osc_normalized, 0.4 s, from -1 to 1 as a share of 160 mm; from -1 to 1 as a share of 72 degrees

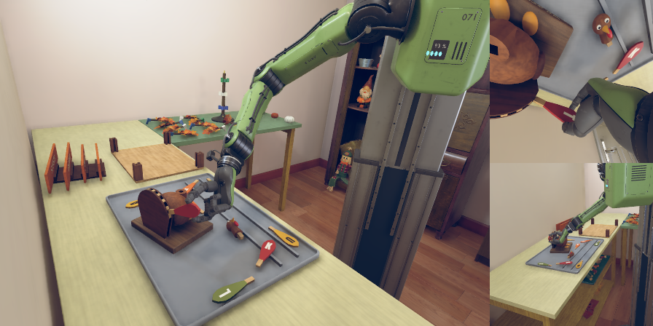R 410 -467 144, 96 -29 -1, 12 43 -89, 17, tips 15 26 124, 15 70 126, 6 46 62, -10 43 56. Base. Camera 901 -165 495, -87 -32 -37, -37 93 6

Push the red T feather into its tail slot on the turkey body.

[-0.002, -0.018, -0.008, 0.000, 0.000, 0.000, 0.96, 0.000, 0.000, 0.000, 0.000, 0.000, 0.000, 0.000, 0.000, 0.000, 0.000, 0.000, 0.000, 0.000, 0.000, 0.000]
